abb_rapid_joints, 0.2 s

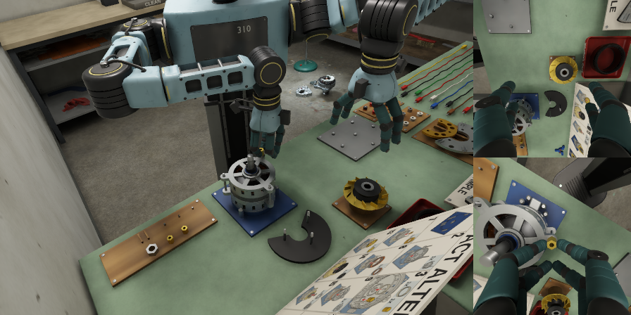R joints 92 10 -90 107 -89 90 130, 338 53 124, 0 0 -100, -85 53 0, 12, tips 18 -14 130, 19 14 130, -19 8 128, -19 -7 129. L joints 129 58 -116 114 -69 90 80, 423 241 220, 0 0 -100, 87 49 0, 108, tips 19 62 132, 19 -62 131, -19 -62 131, -19 63 131. Torso joints 699. Base. Camera 917 -51 611, -76 3 -65, 12 99 -9
T_ROB_R: MoveAbsJ [91.7,9.6,-89.9,107.0,-88.7,89.7,129.5], vmax, fine, tool0;
T_ROB_R: g_MoveTo 12.0;
T_ROB_R: Set_thumb [18.2,-14.0,130.1];
T_ROB_R: Set_index [18.6,14.2,129.8];
T_ROB_R: Set_middle [-18.6,7.7,128.4];
T_ROB_R: Set_ring [-18.6,-7.4,128.5];
T_ROB_L: MoveAbsJ [129.4,58.5,-116.3,113.6,-69.0,90.0,79.6], vmax, fine, tool0;
T_ROB_L: g_MoveTo 108.3;
T_ROB_L: Set_thumb [18.8,62.0,131.5];
T_ROB_L: Set_index [18.6,-62.5,131.4];
T_ROB_L: Set_middle [-18.6,-62.3,131.1];
T_ROB_L: Set_ring [-18.6,62.5,131.1];
Set_torso [698.9];
Set_base [0.0,0.0,0.0];

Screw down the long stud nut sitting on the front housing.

T_ROB_R: MoveAbsJ [91.4,9.1,-89.8,108.3,-88.9,89.9,100.9], vmax, fine, tool0;
T_ROB_R: g_MoveTo 26.4;
T_ROB_R: Set_thumb [18.3,-21.5,130.6];
T_ROB_R: Set_index [18.6,21.8,130.3];
T_ROB_R: Set_middle [-18.6,18.2,129.9];
T_ROB_R: Set_ring [-18.6,-17.9,130.0];
T_ROB_L: g_MoveTo 108.9;
T_ROB_L: Set_thumb [18.8,62.3,131.4];
T_ROB_L: Set_index [18.6,-62.9,131.2];
T_ROB_L: Set_middle [-18.6,-62.8,131.8];
T_ROB_L: Set_ring [-18.6,62.9,131.5];
Set_base [0.1,-0.2,0.0];
